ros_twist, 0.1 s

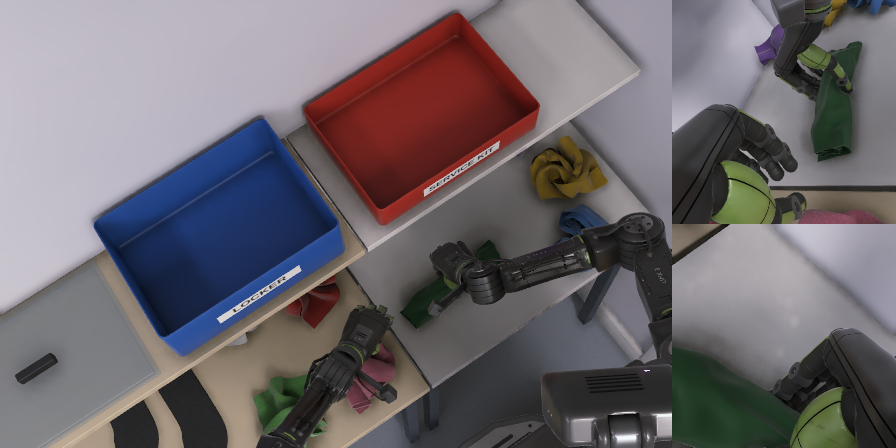R 495 -69 18, 1 0 -100, 100 -2 1, 38, tips 16 2 124, 21 55 127, 4 55 126, -13 53 123, -29 51 110. L 454 120 87, 13 -22 -97, -48 84 -26, 18, tips 15 -30 125, 21 -63 125, 4 -64 125, -13 -63 122, -28 -66 109. Base. Camera -11 321 1932, 36 -13 -92, -55 -83 -10

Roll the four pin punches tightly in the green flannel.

right_twist: {linear: {x: -0.019, y: 0.001, z: 0.002}, angular: {x: 0.00, y: 0.00, z: 0.00}}
right_gripper: {position: 0.052}
right_thumb: {thumb_x: -0.003, thumb_y: -0.028, thumb_z: 0.000}
right_index: {index_x: 0.001, index_y: 0.078, index_z: -0.009}
right_middle: {middle_x: -0.001, middle_y: 0.088, middle_z: -0.009}
right_ring: {ring_x: -0.001, ring_y: 0.122, ring_z: -0.006}
right_little: {little_x: 0.013, little_y: 0.111, little_z: -0.008}
left_twist: {linear: {x: 0.000, y: 0.000, z: 0.000}, angular: {x: 0.00, y: 0.00, z: 0.00}}
left_gripper: {position: 0.018}
left_thumb: {thumb_x: 0.000, thumb_y: 0.000, thumb_z: 0.000}
left_index: {index_x: 0.000, index_y: 0.000, index_z: 0.000}
left_middle: {middle_x: 0.000, middle_y: 0.000, middle_z: 0.000}
left_ring: {ring_x: 0.000, ring_y: 0.000, ring_z: 0.000}
left_little: {little_x: 0.000, little_y: 0.000, little_z: 0.000}
cmd_vel: {linear: {x: 0.000, y: 0.000}, angular: {z: 0.00}}
